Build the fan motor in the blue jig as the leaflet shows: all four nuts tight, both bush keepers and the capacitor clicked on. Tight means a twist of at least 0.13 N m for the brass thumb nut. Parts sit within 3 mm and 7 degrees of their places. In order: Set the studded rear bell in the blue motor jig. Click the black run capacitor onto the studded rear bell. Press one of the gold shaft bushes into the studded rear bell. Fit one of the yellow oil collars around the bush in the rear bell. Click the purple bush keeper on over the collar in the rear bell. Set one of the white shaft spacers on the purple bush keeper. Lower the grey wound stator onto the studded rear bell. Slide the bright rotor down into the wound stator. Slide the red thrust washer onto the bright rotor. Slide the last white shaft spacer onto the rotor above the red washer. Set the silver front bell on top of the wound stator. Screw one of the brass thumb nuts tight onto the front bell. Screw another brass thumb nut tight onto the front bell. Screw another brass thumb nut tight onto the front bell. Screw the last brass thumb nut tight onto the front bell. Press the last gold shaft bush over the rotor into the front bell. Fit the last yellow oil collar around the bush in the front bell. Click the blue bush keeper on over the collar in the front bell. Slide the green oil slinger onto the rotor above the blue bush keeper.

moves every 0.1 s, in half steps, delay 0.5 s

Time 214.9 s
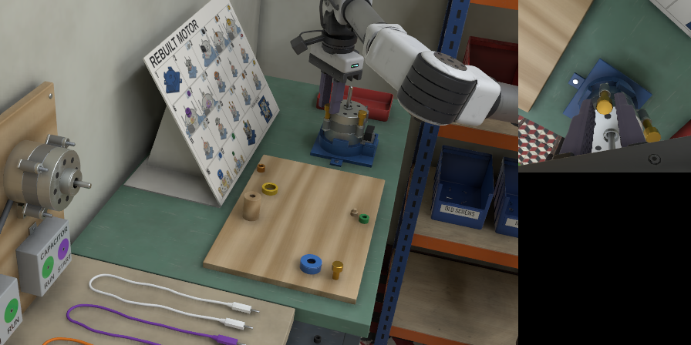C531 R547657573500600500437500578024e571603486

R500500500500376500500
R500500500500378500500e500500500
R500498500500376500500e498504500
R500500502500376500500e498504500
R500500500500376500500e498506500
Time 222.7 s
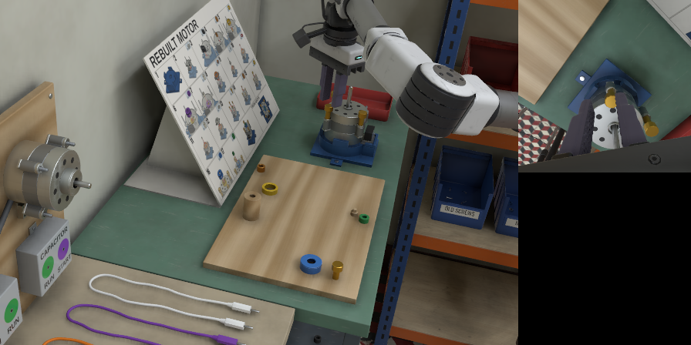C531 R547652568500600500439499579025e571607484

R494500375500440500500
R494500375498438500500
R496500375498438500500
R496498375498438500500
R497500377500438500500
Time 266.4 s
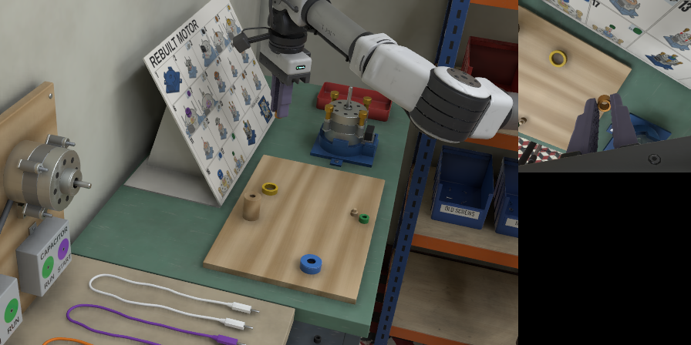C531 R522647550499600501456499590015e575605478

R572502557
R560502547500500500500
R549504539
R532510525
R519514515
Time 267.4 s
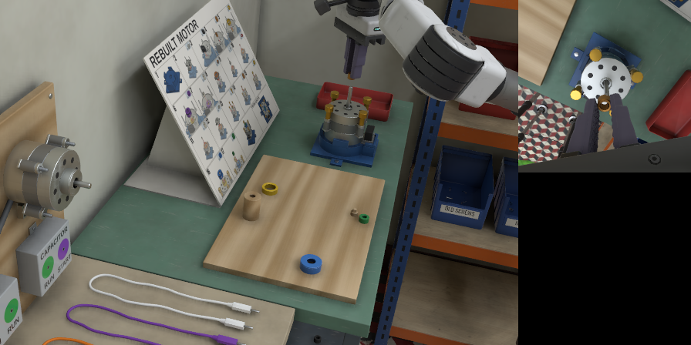C531 R557640578499600500456499590015e573594490

R500514500
R500518500
R500520500
R500524500
R500532500
R500540500
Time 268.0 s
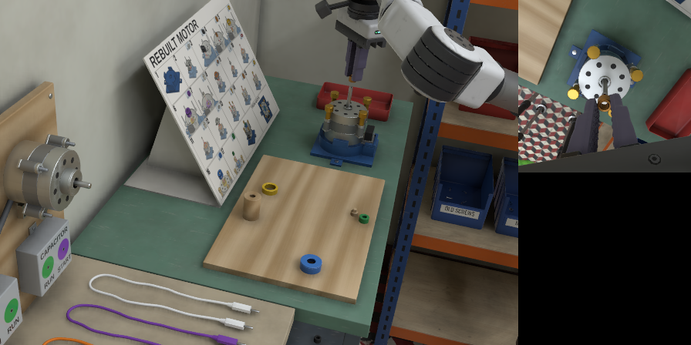C531 R558642579499600500456499590015e572595490

R500544500
R500536500
R500524500
R500514500
R500510500
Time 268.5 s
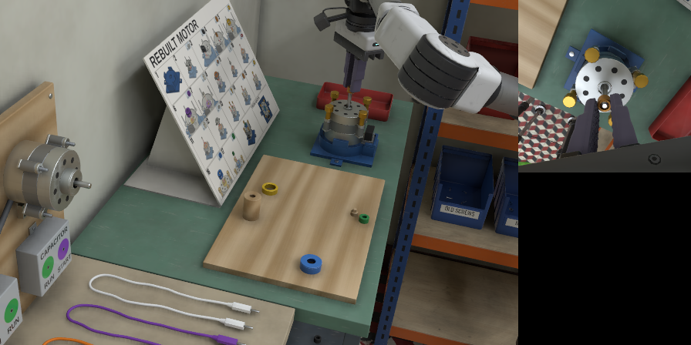C531 R558648579499600500456499590015e571598490

hold
hold
R500502500500500500510
hold
hold
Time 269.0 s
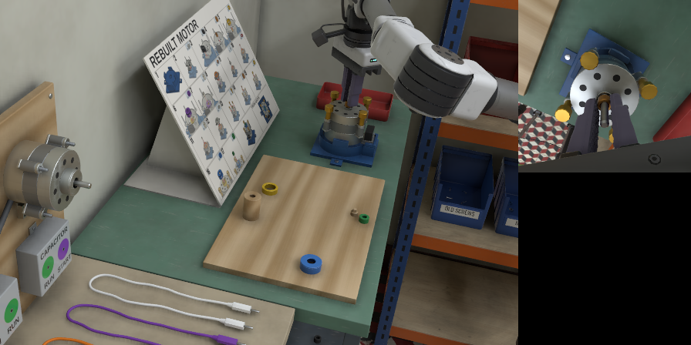C531 R558655579499600500456499590015e570601489

hold
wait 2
R500498500
R498494500
R498488500
R498488500
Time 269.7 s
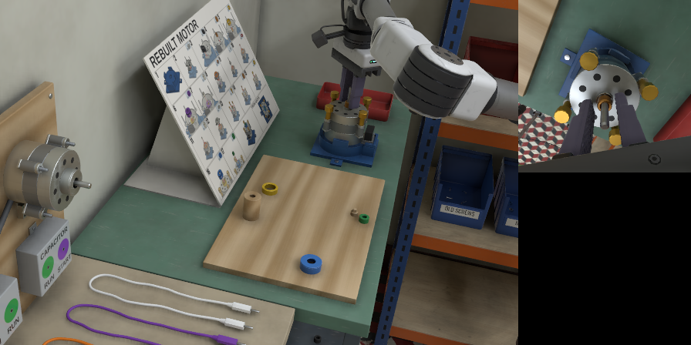C531 R558656579499600500456499590025e570602489

hold
hold
R502500500500500500485
hold
hold
hold
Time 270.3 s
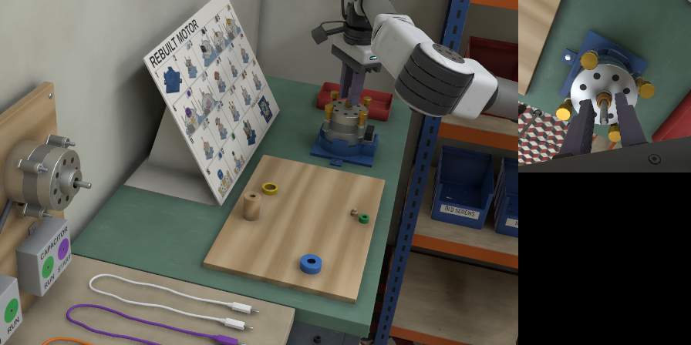C531 R557654579499600500456499590025e570601489

hold
R500506500
R500512498
R500514500
R500518500
R500522500
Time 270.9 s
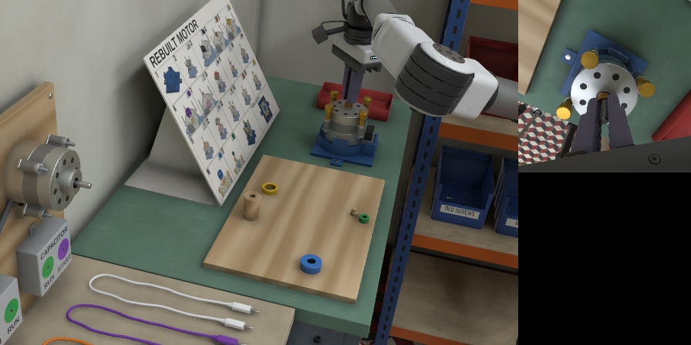C531 R557654579499600500456499590009e570601489

R500528500
R500530500
R500526500
R500528500
hold
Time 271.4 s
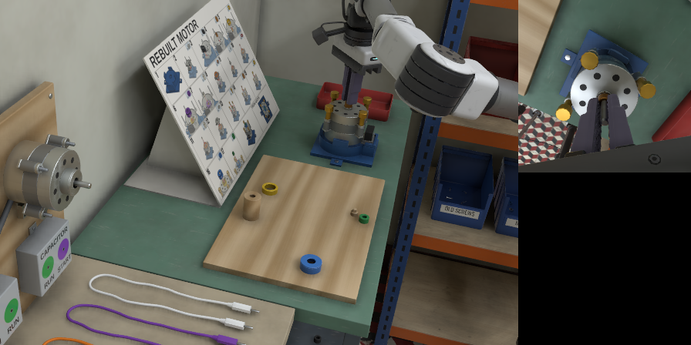C531 R557654579498600501456499590009e570601489

hold
R500512500
R500496500
R500480500500500500500
R500458500500498502511
R500434500
R493420493500500500533
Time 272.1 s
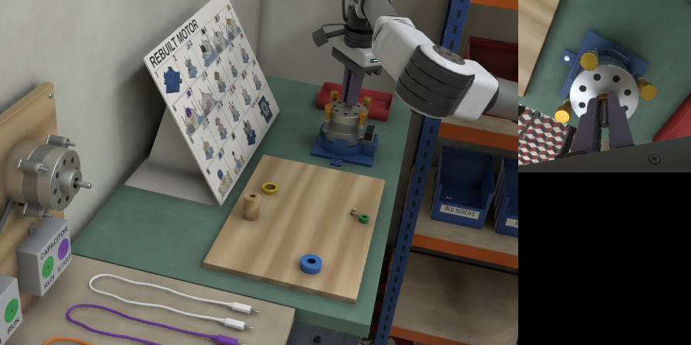C531 R557655579498600501456499590009e570602489

R467440459
R441468420
R423492399
R419498395
R419502395
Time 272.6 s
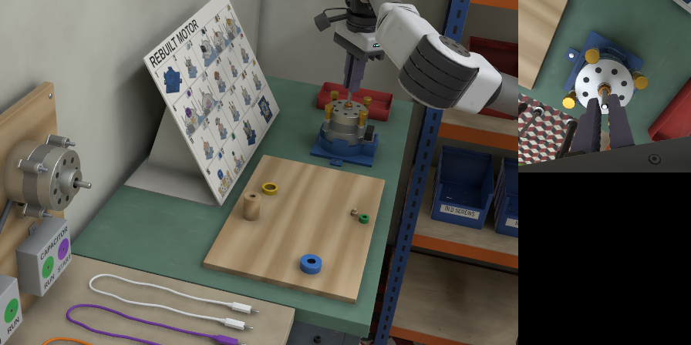C531 R557645579498600500455499589018e571598490

R421506395
R421520399500500498500
R426538402
R436564415
R449584431
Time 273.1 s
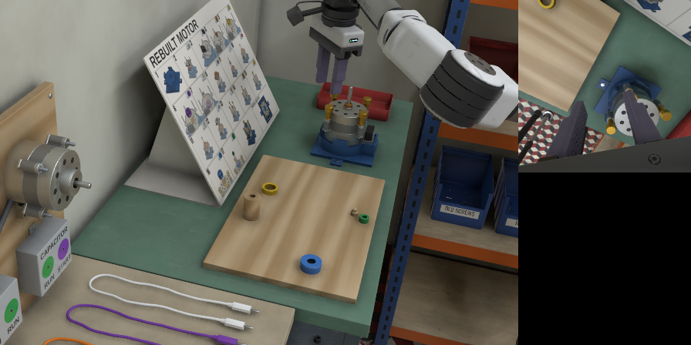C531 R541639557499600501455499589042e577599478

R464594455
R478594473
R490582487
R495568493
R498550498
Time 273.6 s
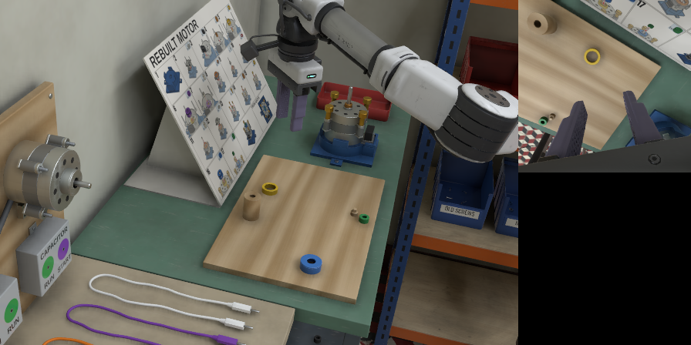C531 R522649533500600501455499589042e582607468

R500536500
R502520500
hold
hold
hold
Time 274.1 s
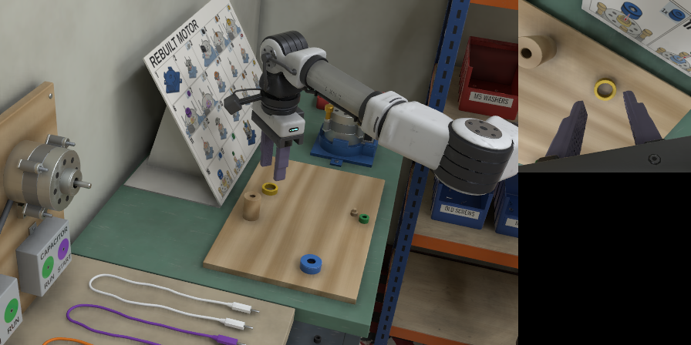C531 R518670527500600500455500589042e583618465

R498510502
R498520502
R498524500
R500520500
R500514500
R500508500
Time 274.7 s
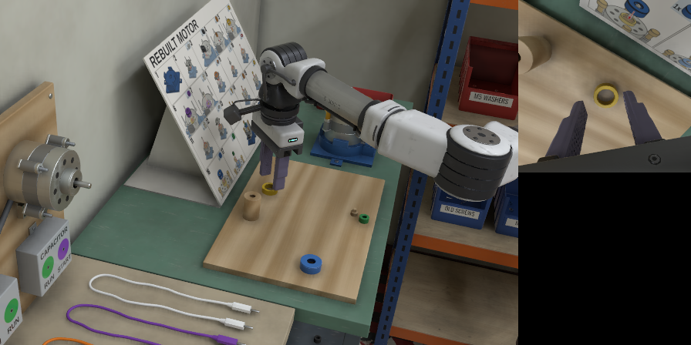C531 R518673527500600501455499589042e583621464

hold
hold
R500500500498500500483
hold
R500500500500500500500
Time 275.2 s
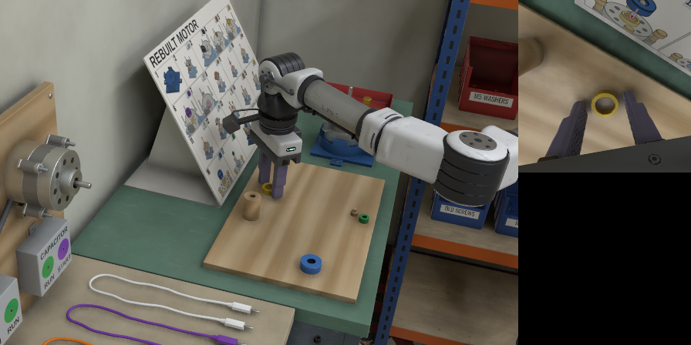C531 R518678527500600501455499589042e582623464

hold
hold
hold
hold
R500500500500500500496
hold
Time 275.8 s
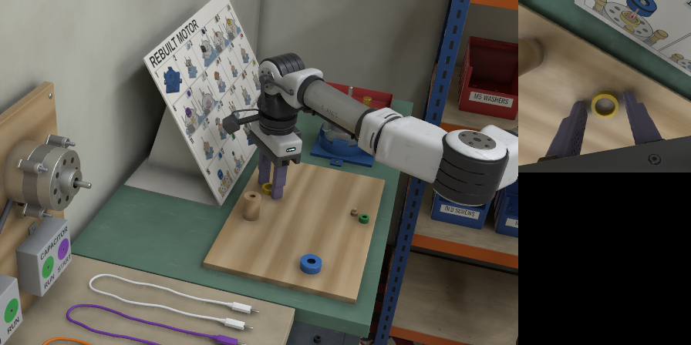C531 R518678527500600500455500589038e582623464

hold
R500484500
R502464500
R504440501
R507424505
R510406515
R521398529
R534400547
R546412562
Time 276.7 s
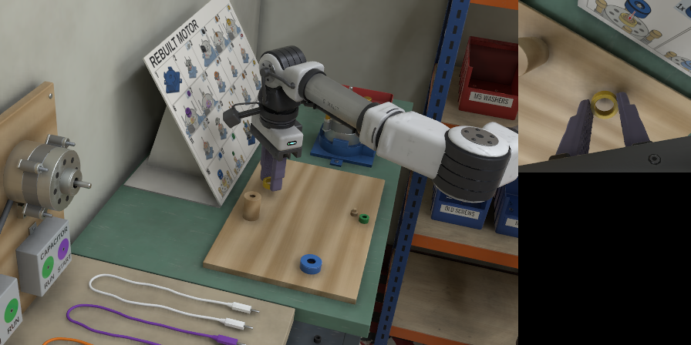C531 R518674527499600500455500589028e582621464

R558432574
R566450585
R571470592
R572486596
R569496592
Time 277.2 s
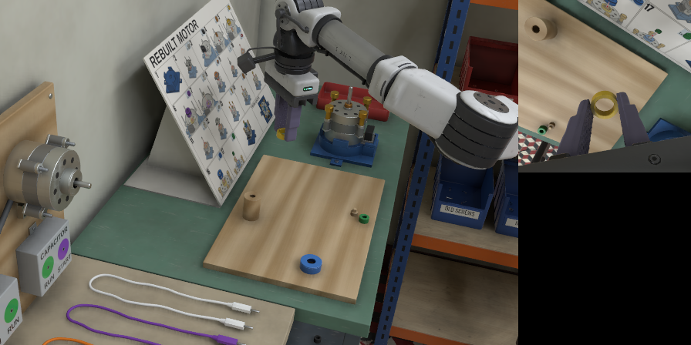C531 R524649534499600500455500589028e582609467

R566500587
R561500579
R553500568
R544502558
R536504545
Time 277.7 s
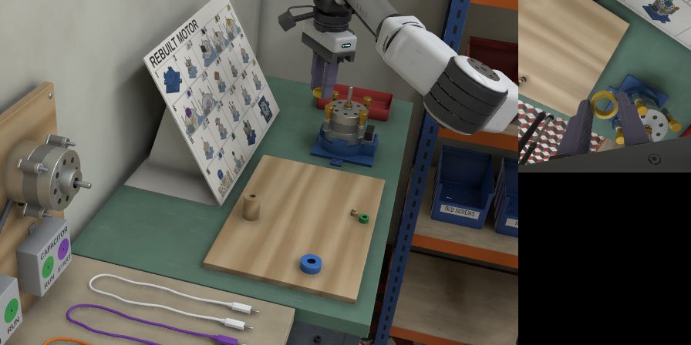C531 R541640557499600500455500589028e578600476

R523508531
R513514516
R505512507
hold
hold
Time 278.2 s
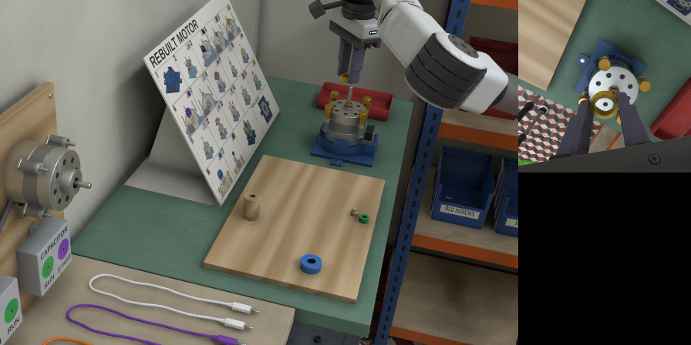C531 R555640575499600500455500589028e573596487

hold
R500506500
R500514500
R500518500
R500520500
R500524500
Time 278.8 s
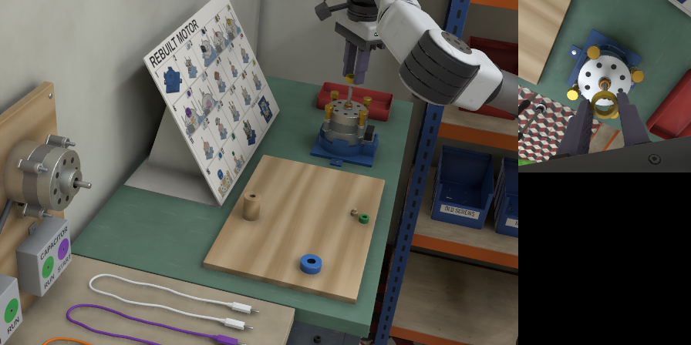C531 R558642579499600500455500589028e572596490

R500532500
R500542500
R500548500
R498540500
R500526500
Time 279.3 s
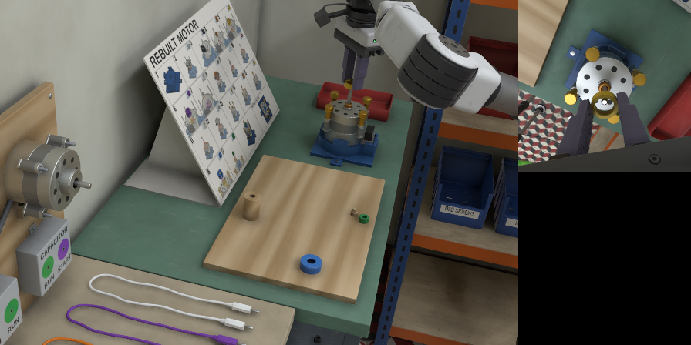C531 R558646579499600500455499589028e571598490

R500514500
R500508500
hold
R500502500
hold
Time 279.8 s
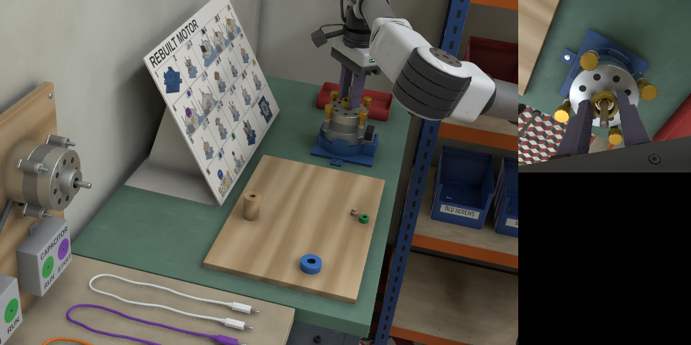C531 R557656579500600500455500589028e570602489

hold
R500500500500500500510
R500500500500500500509
hold
hold
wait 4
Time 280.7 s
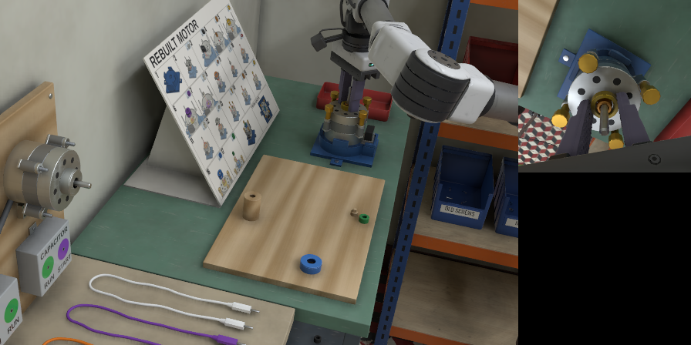C531 R557658579499600500455499589028e570603489

R500482500
R500458500
R500432498
R498422488500500500510
R488434449
R477458408
R473482381
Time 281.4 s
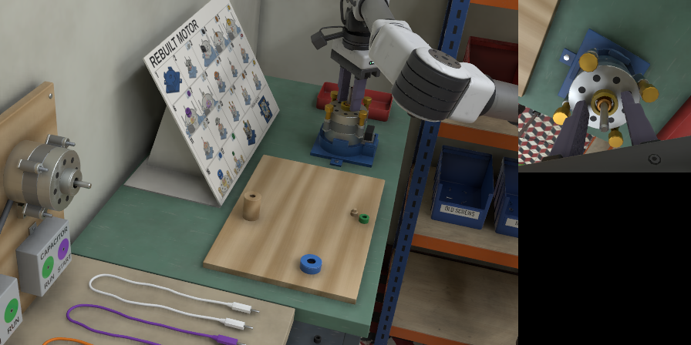C531 R557655579500600500455499589037e570603489

R472496373
R472500373
R472500373e568514418
R472500373e580488429
R471500371e579490437
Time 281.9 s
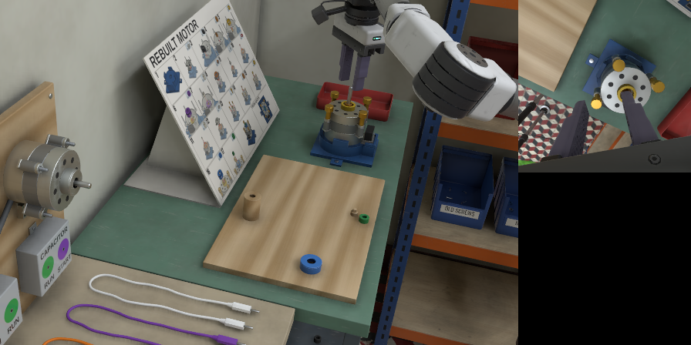C531 R554640566499600501455499589046e575598482

R471500371e568508445
R470502373e567502453
R470508373e567490463
R472512373e558500469
R472522375e546520470
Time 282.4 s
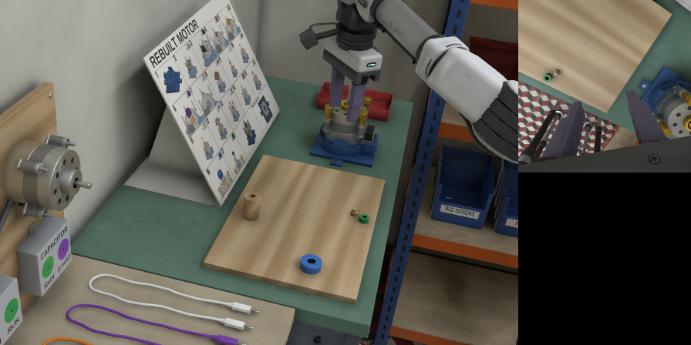C531 R547640533499600500455499589047e592601460

R473536379
R475556391
R479570404
R484580428
R488582451
